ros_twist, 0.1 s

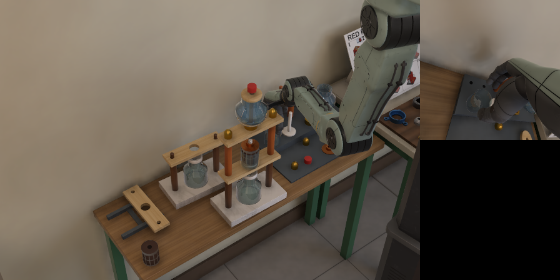R 564 -248 127, 0 1 -100, 87 -50 -1, 65, tips 20 14 149, 31 98 150, 9 98 150, -13 49 80. Base. Camera -410 994 1509, 53 -51 -68, -71 -71 -2

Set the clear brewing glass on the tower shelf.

twist: {linear: {x: 0.000, y: 0.000, z: 0.000}, angular: {x: 0.00, y: 0.00, z: 0.00}}
gripper: {position: 0.065}
thumb: {thumb_x: 0.000, thumb_y: 0.000, thumb_z: 0.000}
index: {index_x: 0.000, index_y: 0.000, index_z: 0.000}
middle: {middle_x: 0.000, middle_y: 0.000, middle_z: 0.000}
ring: {ring_x: 0.000, ring_y: 0.000, ring_z: 0.000}
cmd_vel: {linear: {x: 0.000, y: 0.000}, angular: {z: 0.00}}
